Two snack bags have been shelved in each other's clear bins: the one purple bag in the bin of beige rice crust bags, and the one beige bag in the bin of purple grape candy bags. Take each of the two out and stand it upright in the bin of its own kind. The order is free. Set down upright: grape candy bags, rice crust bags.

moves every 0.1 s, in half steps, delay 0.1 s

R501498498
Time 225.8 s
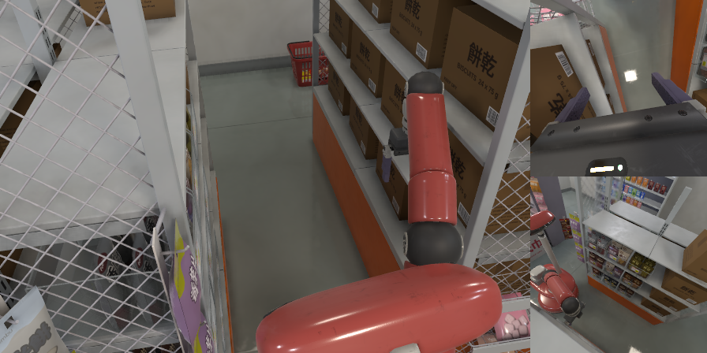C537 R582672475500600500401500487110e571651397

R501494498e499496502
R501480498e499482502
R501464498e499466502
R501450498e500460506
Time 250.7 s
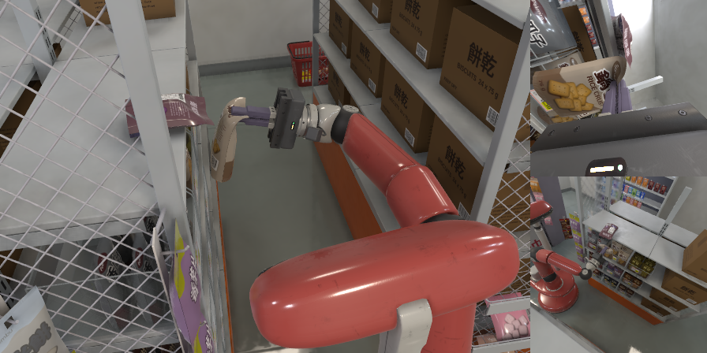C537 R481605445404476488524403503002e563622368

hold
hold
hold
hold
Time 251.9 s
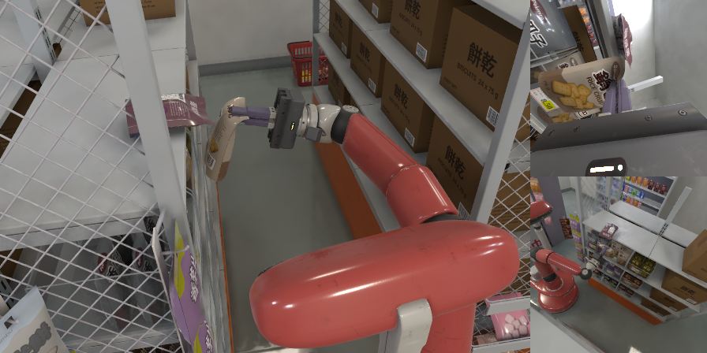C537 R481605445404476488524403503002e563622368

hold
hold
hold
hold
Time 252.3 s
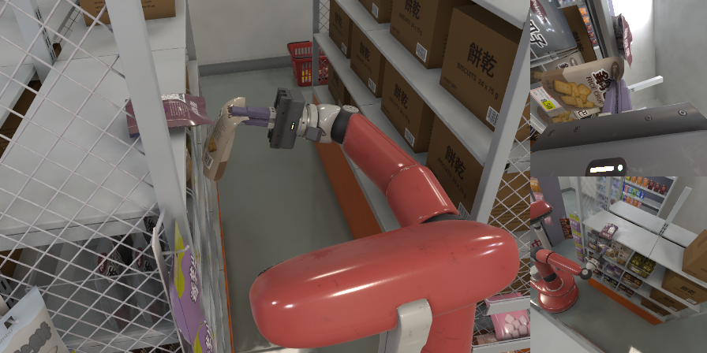C537 R481605445404476488524403503002e563622368

hold
hold
hold
hold
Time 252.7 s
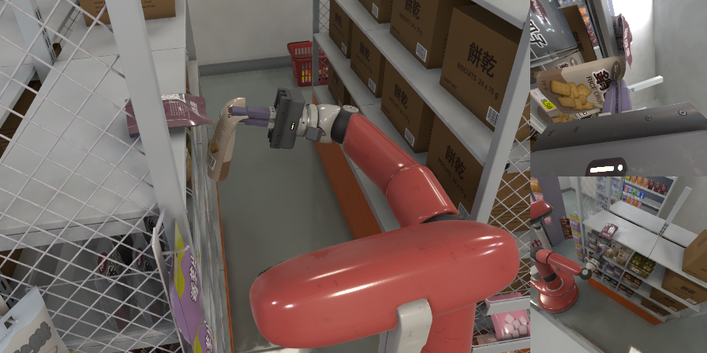C537 R481605445404476488524403503002e563622368

hold
hold
hold
hold
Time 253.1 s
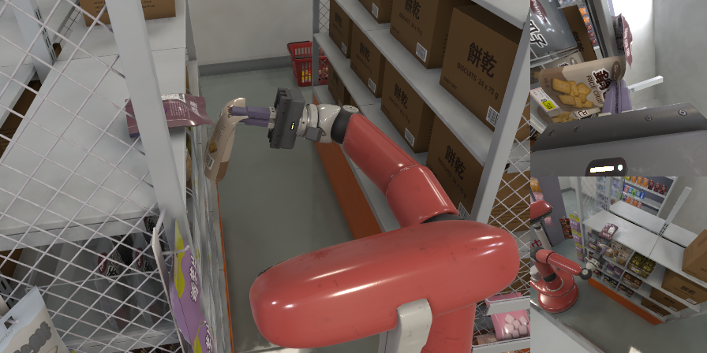C537 R481605445404476488524403503002e563622368

hold
hold
hold
hold
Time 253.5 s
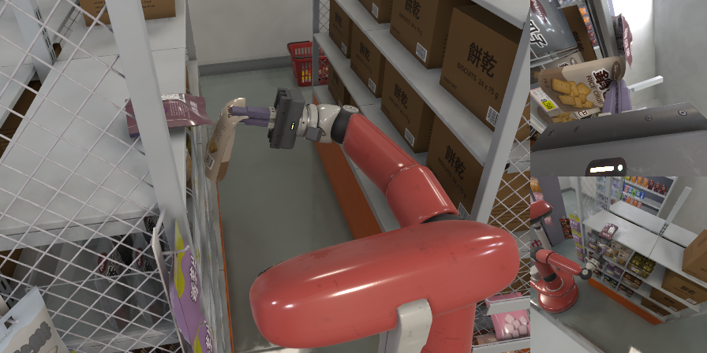C537 R481605445404476488524403503002e563622368

hold
hold
hold
hold
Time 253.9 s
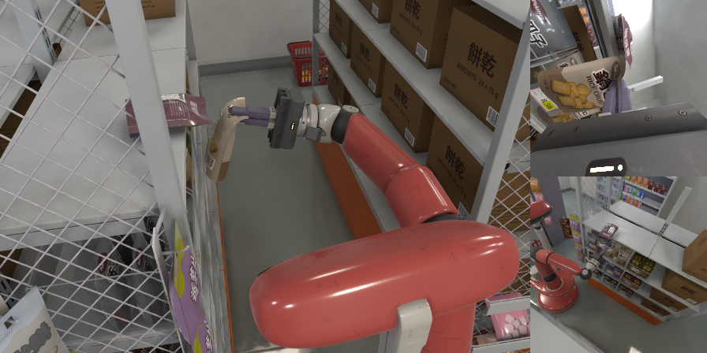C537 R481605445404476488524403503002e563622368

hold
hold
hold
hold
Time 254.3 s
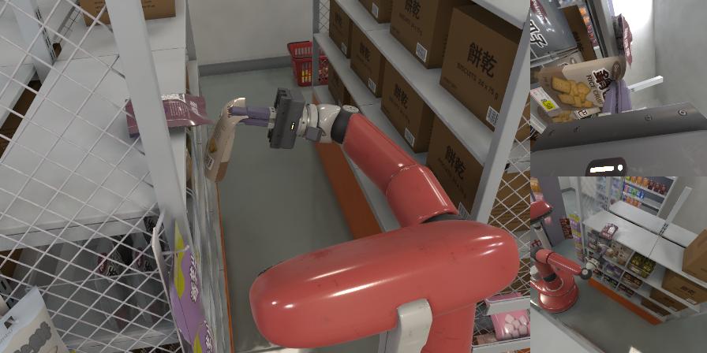C537 R481605445404476488524403503002e563622368

hold
hold
hold
hold
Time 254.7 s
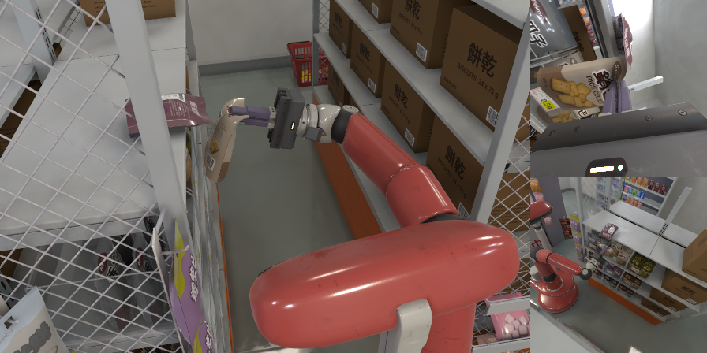C537 R481605445404476488524403503002e563622368

hold
hold
hold
hold
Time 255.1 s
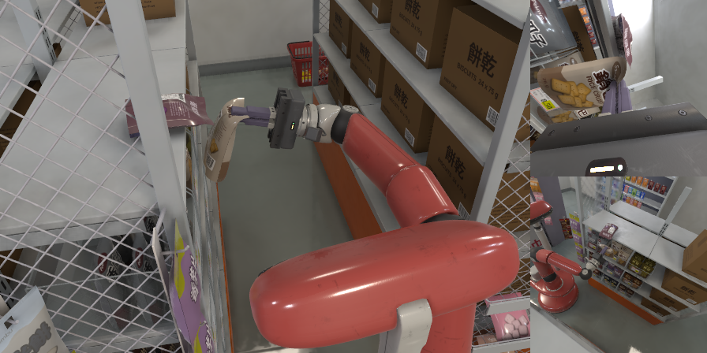C537 R481605445404476488524403503002e563622368

R488498497499500504500
R472496496498500508500
R454496495499502510500
R443498494499502510500
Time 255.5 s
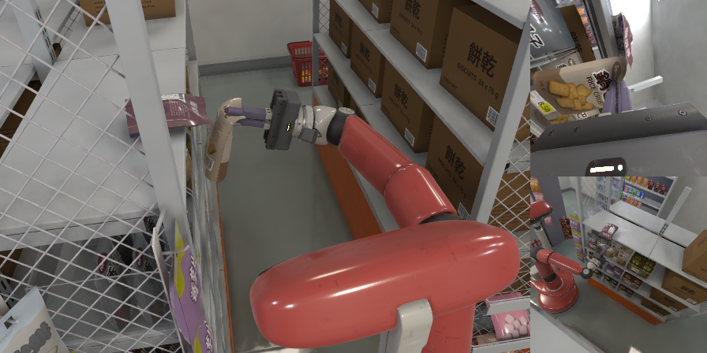C537 R478604445404473488526404504002e562622369

R440500491499502504500
R442504492501500496500
R458510492503500482500
R473516494504500472500
